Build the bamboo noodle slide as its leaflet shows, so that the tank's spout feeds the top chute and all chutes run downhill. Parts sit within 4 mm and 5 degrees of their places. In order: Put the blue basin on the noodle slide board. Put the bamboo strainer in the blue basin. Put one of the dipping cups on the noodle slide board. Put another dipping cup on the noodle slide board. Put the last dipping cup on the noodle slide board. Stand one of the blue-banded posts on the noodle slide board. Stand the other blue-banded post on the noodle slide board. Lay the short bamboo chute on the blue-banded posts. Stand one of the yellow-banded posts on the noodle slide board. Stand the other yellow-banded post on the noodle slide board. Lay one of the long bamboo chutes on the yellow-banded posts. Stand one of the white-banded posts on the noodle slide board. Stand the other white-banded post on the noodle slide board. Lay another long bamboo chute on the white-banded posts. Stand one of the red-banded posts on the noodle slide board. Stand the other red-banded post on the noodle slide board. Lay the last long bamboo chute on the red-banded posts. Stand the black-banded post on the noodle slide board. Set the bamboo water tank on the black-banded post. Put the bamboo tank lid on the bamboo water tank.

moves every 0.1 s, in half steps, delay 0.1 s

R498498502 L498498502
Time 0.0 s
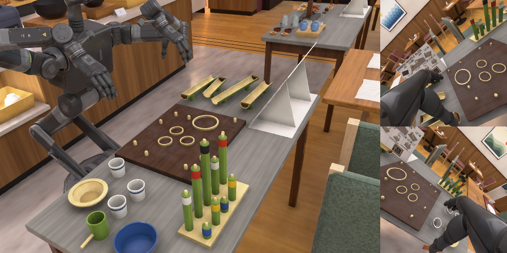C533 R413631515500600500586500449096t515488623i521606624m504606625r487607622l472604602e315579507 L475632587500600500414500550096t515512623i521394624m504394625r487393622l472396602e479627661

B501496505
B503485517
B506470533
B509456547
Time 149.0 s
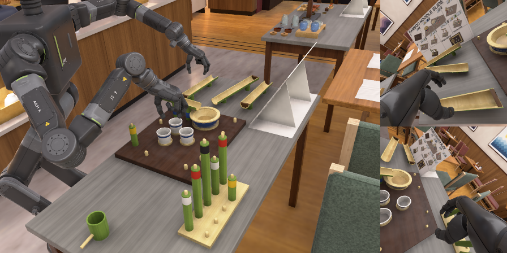C533 R481641481499600502600501505037t515521625i524573626m506573625r490540566l479539560e409630428 L499668631500600500403500523060t515491625i523416625m507415626r490460566l479461559e410588665

R600486410498560500500
R600492408498560498500
R600498408498560498500
R598508408498560498500
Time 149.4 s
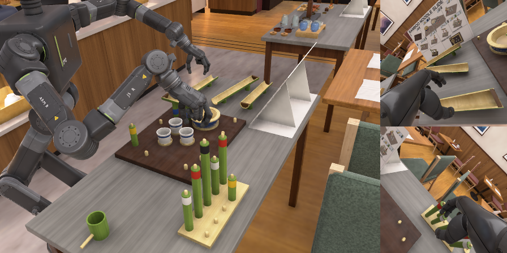C533 R500639463499600502594502466037t515521625i524573626m506573625r490540566l479539560e417626433 L499668631500600501403500523060t515491625i523416625m507415626r490460566l479461559e410588665

R596522408498560498500
R590542411498560498500
R578562424498556498500
R557582443496554499500
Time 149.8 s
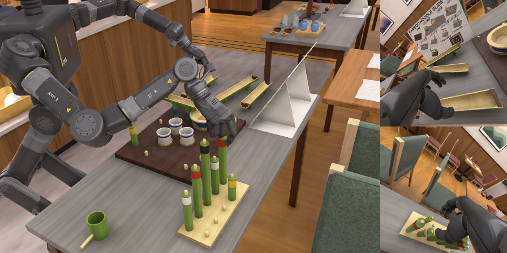C533 R517646447499600502574502432037t515521625i524573626m506573625r490540566l479539560e427622442 L499668631500600501403500523060t515491625i523416625m507415626r490460566l479461559e410588665

R537594465496544499500
R515598483498530498500
R505592493498514498500
R498578500
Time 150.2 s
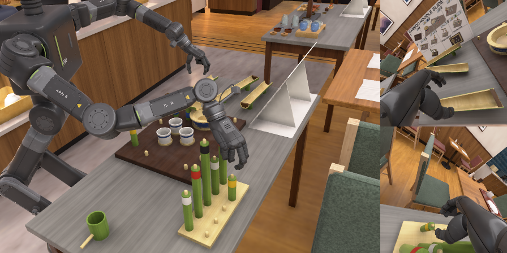C533 R522664442499600501557502418037t515521625i524573626m506573625r490540566l479539560e430625449 L499668631500600500403500523060t515491625i523416625m507415626r490460566l479461559e409588665

R498556500
R498530500
hold
hold
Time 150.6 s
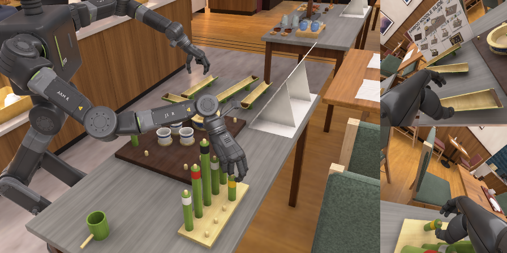C533 R522671442499600501557501418037t515521625i524573626m506573625r490540566l479539560e429627451 L499668631500600500403500523060t515491625i523416626m507415626r490460566l479461559e409588665

hold
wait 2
R496506499
R496514499
R496522499
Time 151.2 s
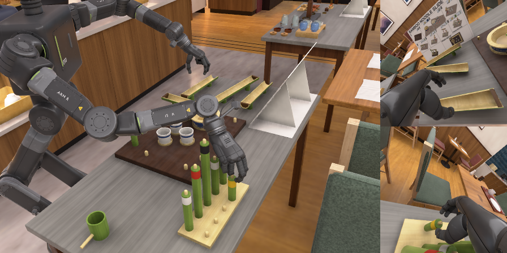C533 R522672442500600500557501418037t515521625i524573626m506573625r490540566l479539560e429627451 L499668631500600500403500523060t515491625i523416625m507415626r490460566l479461559e409588665

R498524500t500504500i500496500m500497500
R498522500t500506500i500494500m500495500e500500502
R498518500t500506500i500494500m500495500
R498508498t500505500i500494500m500495500
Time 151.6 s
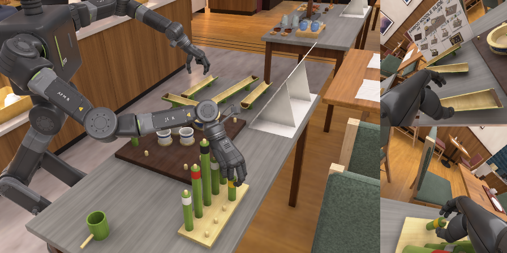C533 R522677442500600500557501418029t515525625i524568626m506570625r490540566l479539560e429628452 L499668631500600500403500523060t515491625i523416625m507415626r490460566l479461559e409588665

Rt500505500i500494500m500495500
Rt500505500i500494500m500495500
Rt500500499i500498500m500495500
Rt500505498i499497499m500499499l500500499
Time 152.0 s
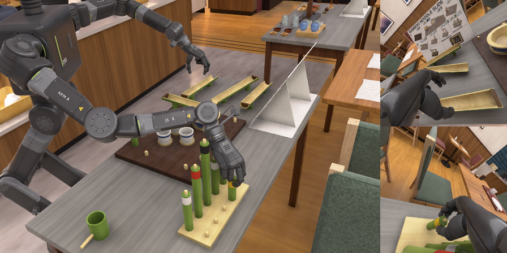C533 R522678442500600500557501418021t515528625i524563626m506564626r490540566l479539560e429628452 L499668631500600500403500523060t515491625i523416625m507415626r490460566l479461559e409588665

Rt501510497i499496498m500498498r500501498l500501498
Rt501515496i499494498m500496498r500500497l501500497
Rt501513497r500500497l501501497
Rm500495498r500500497
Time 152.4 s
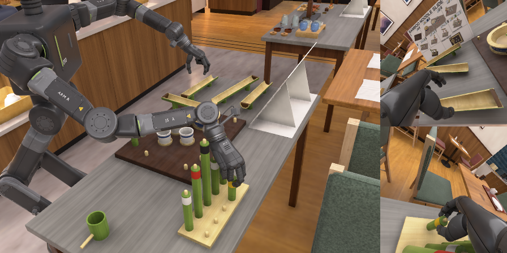C533 R522678442500600500557501418019t515530624i524563626m506565625r490540563l479539557e429628452 L499668631500600500403500523060t515491625i523416625m507415626r490460566l479461559e409588665

R498494498i499493498r500500497l501501498
R498472498m500494498r500500497l500500498
R498446498
R500424498r500500497l500500498
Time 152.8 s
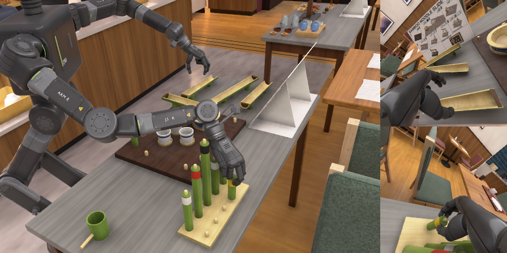C533 R522673442500600500557500418019t515530624i524563626m506565625r490540560l479540554e429628451 L499668631500600500403500523060t515491625i523416625m507415626r490460566l479461559e409588665

R500414498
R505398505500496500500r500501497l500501498
R511388516500490500500
R526386542500478500500
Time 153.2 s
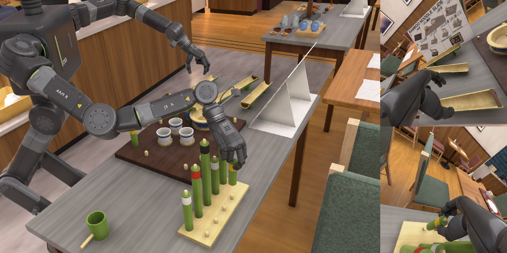C533 R523658443500600500558500419019t515530624i524562626m506565625r490541557l479541552e430624449 L499668631500600500403500523060t515491625i523416626m507415626r490460566l479461559e409588665

R534396569500468500500r499501499l500501499
R535412597500462500500
R526428615500460500500e531464539
R508446629500460500500t502511497r500502499e523480539
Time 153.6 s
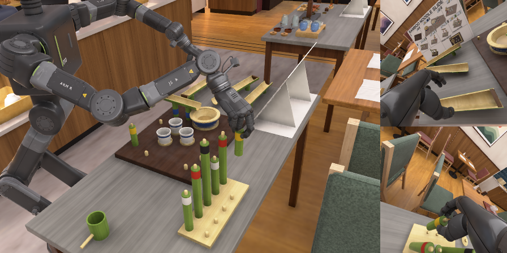C533 R529640457500600500573500432019t515530624i524562626m506565625r490542556l478542551e436615453 L499668631500600500403500523060t515491625i523416625m507415626r490460566l479461559e409588665

R491460634500460500500e514494536
R473476635500460500500e505512532
R458488635500460500500
R445500627502462500500
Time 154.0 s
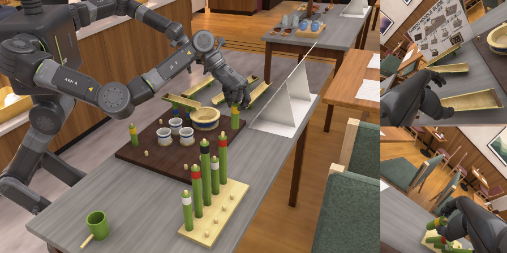C533 R527633482500600499589500454019t515530624i524562626m506564625r490543556l478542551e439614460 L499668631500600500403500523060t515491625i523416625m507415626r490460566l479461559e409588665

R434506625502462500500
R425514619502462500500 L498496498
R419520616500460502500
R413526608500460502500
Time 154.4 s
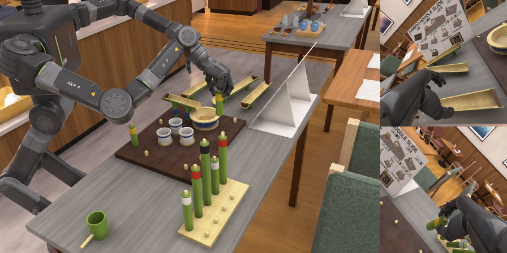C533 R513635509500600500598500481019t515530624i524563626m506564625r490543556l478542551e437623465 L499668631500600500403500523060t515491625i523416625m507415626r490460566l479461559e409588665

R413530604500460502500e482538515
R408534601502460500500
R405536596502462500500e485526507
R402540592500462502500e486520502
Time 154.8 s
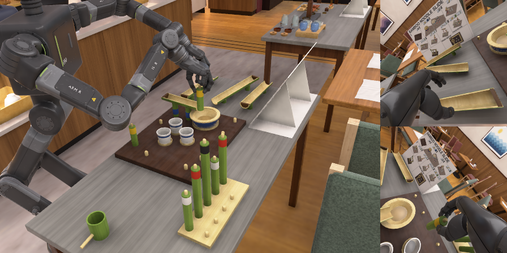C533 R496642529501600500600499507019t515530624i524563626m506564625r490543556l478542551e433630468 L499668631500600500403500523060t515491625i523416625m507415626r490460566l479461559e409588665

R400544588500462502500e487522506
R403546582500464502500
R402548578502468502500
R403550576502480500500
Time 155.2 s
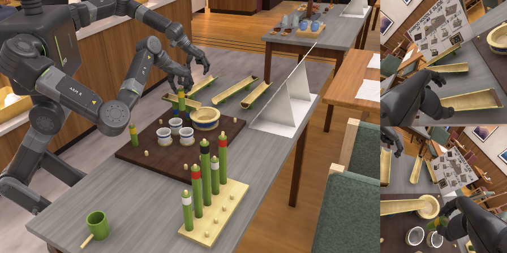C533 R478651546500600500595500530019t516530624i524563626m506564625r490543556l478542551e430635470 L499668631500600500403500523060t515491625i523416625m507415626r490460566l479461559e409588665

R401558572
R408562565
R422560552500500502500
R443556536
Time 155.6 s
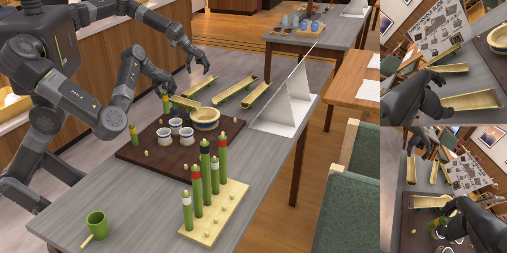C533 R460662559500600500594500534019t516530624i524562626m506564625r490543556l478542551e424644477 L499668631500600500403500523060t515491625i523416625m507415626r490460566l479461559e410588665

R465548520
R483532507e490508502
hold
hold
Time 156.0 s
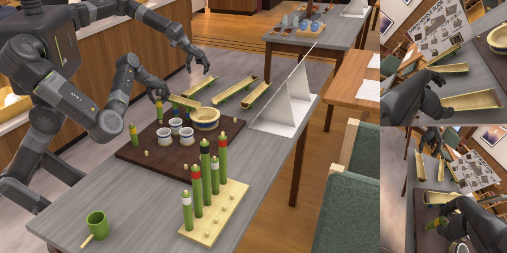C533 R456669562499600500594500534019t516530624i524562626m506564625r490543556l478542551e421646478 L499668631500600500403500523060t515491625i523416626m507415626r490460566l479461559e410588665

hold
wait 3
R498498498500500498500
R494498499501500494500
R492500499
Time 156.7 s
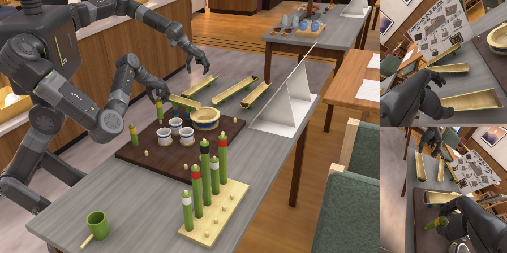C533 R456669561500600500594500534019t516530624i524562626m506564625r490543556l478542551e421646478 L499668631500600500403500523060t515491625i523416625m507415626r490460566l479461559e410588665

Rt500511497
R497504496
R497506496
R498510498
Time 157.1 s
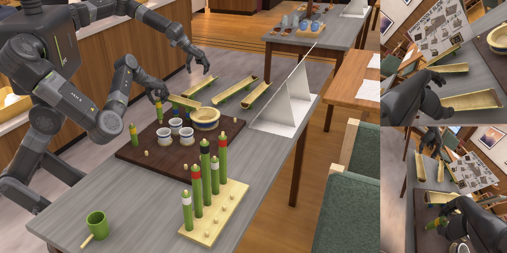C533 R455670561502600501594498534019t515530624i524562626m506564625r490543556l478542551e420647478 L499668631500600500403500523060t515491625i523416625m507415626r490460566l479461559e410588665

R498512498
R500512498
R500512498
R500510498
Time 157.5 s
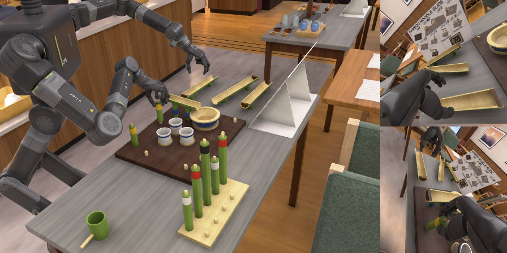C533 R455672561502600501594498534019t515530624i524562626m506564625r490543556l478542551e419648477 L499668631500600500403500523060t515491625i523416625m507415626r490460566l479461559e410588665

R498510498
R498510498
R498510498
R498512498
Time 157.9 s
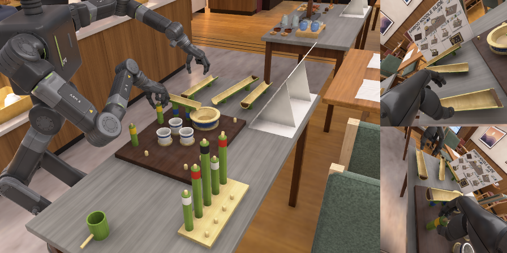C533 R455675561502600501594498534019t515530624i524562626m506564625r490543556l478542551e418649477 L499668631500600500403500523060t515491625i523416626m507415626r490460566l479461559e410588665

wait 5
Rt501507499i499496499m500497499
Rt500501500i500499500m500499500
Rt500499500i500501500m500501500
Rt500499500i500502500m500502500
